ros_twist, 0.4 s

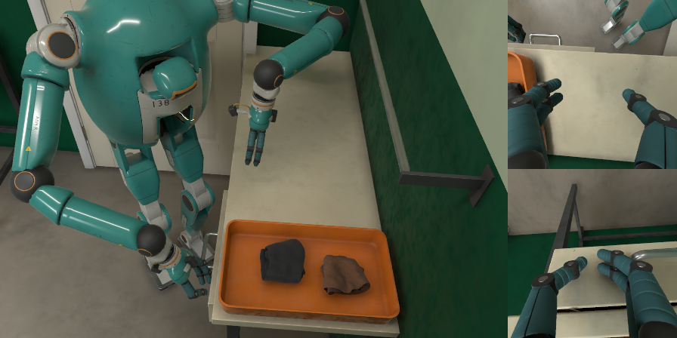R 524 -163 700, 31 39 -87, -76 65 2, 14, tips 0 -16 146, 12 15 146, -12 15 147. L 362 113 930, -3 -12 -99, -76 65 -5, 90, tips 0 54 146, 12 -53 147, -12 -52 147. Base. Camera 1035 -440 1760, -53 44 -72, 60 80 4

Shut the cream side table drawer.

right_twist: {linear: {x: 0.022, y: 0.024, z: 0.000}, angular: {x: 0.00, y: 0.00, z: 0.00}}
right_gripper: {position: 0.014}
right_thumb: {thumb_x: 0.000, thumb_y: 0.000, thumb_z: 0.000}
right_index: {index_x: 0.000, index_y: 0.000, index_z: 0.000}
right_middle: {middle_x: 0.000, middle_y: 0.000, middle_z: 0.000}
left_twist: {linear: {x: 0.000, y: 0.000, z: 0.000}, angular: {x: 0.00, y: 0.00, z: 0.00}}
left_gripper: {position: 0.090}
left_thumb: {thumb_x: 0.000, thumb_y: 0.000, thumb_z: 0.000}
left_index: {index_x: 0.000, index_y: 0.000, index_z: 0.000}
left_middle: {middle_x: 0.000, middle_y: 0.000, middle_z: 0.000}
cmd_vel: {linear: {x: 0.000, y: 0.000}, angular: {z: 0.000}}
